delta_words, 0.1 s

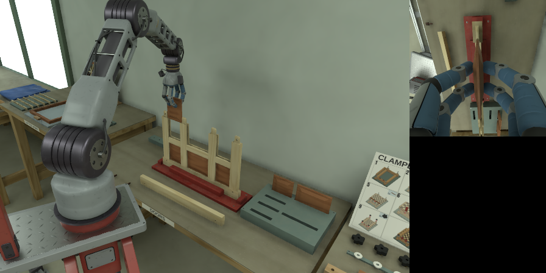R -134 499 1309, 1 100 -1, 65 0 76, 9, tips 19 -11 146, 18 13 146, -18 14 146, -18 -11 146. Base. Camera 872, 0 45 89, 100 -1 0

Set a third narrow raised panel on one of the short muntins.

R down 9 tipaway 0 close 9t500510496i500485494m500483493r500516493 B500500500
